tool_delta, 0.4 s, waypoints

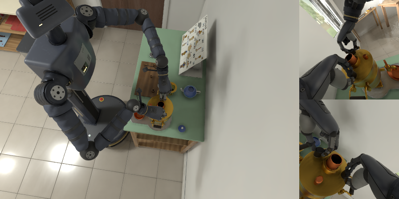R 70 1060 365, 21 98 -1, 98 -21 -4, 19, tips 13 30 124, 24 64 126, 6 62 125, -10 43 56, -22 42 51. L 91 1061 489, 4 98 -20, -16 21 97, 19, tips 14 -30 124, 24 -65 125, 6 -63 125, -11 -43 56, -22 -42 51. Base. Camera 1313, 1 92 40, 100 -1 0

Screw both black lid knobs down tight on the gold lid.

R502500500500497512485t509514496i498490497m500497499r500499500l501499500 L501500500500500500485t500481494i498515495m500507497r500500500l501501501 B500500500
